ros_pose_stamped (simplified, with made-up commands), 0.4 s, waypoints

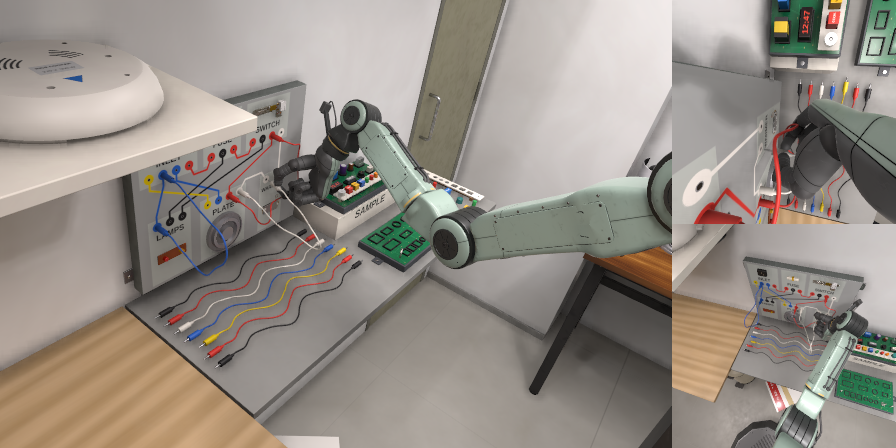R 713 393 173, 3 92 -39, 15 -39 -91, 0, tips 23 41 129, 25 66 131, 8 53 80, -14 50 71. Base. Camera -302 610 790, 78 -29 -55, -26 -96 13
pose: {position: {x: 0.7131, y: 0.3930, z: 0.1730}, orientation: {x: -0.833, y: -0.057, z: -0.055, w: 0.548}}
gripper: {position: 0.0000}
thumb: {thumb_x: 0.0225, thumb_y: 0.0411, thumb_z: 0.1289}
index: {index_x: 0.0253, index_y: 0.0659, index_z: 0.1312}
middle: {middle_x: 0.0083, middle_y: 0.0532, middle_z: 0.0805}
ring: {ring_x: -0.0135, ring_y: 0.0504, ring_z: 0.0707}
base: {forward: 0.0000, left: 0.0000, turn_left: 0.000}

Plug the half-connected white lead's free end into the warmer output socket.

pose: {position: {x: 0.7200, y: 0.3975, z: 0.1721}, orientation: {x: -0.833, y: -0.057, z: -0.055, w: 0.548}}
thumb: {thumb_x: 0.0228, thumb_y: 0.0449, thumb_z: 0.1271}
index: {index_x: 0.0257, index_y: 0.0622, index_z: 0.1293}
middle: {middle_x: 0.0084, middle_y: 0.0531, middle_z: 0.0799}
ring: {ring_x: -0.0135, ring_y: 0.0504, ring_z: 0.0702}
